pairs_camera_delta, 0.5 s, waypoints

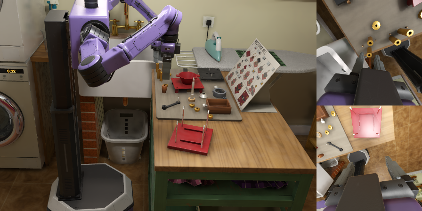R 34 -135 1384, -4 88 48, -8 47 -88, 94. L -2 -273 2085, -4 88 48, -54 38 -75, 32. Base. Camera 851, 4 -88 -48

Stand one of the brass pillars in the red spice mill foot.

R: position x=+0 y=+0 z=+0 | L: position x=-2 y=+31 z=+17
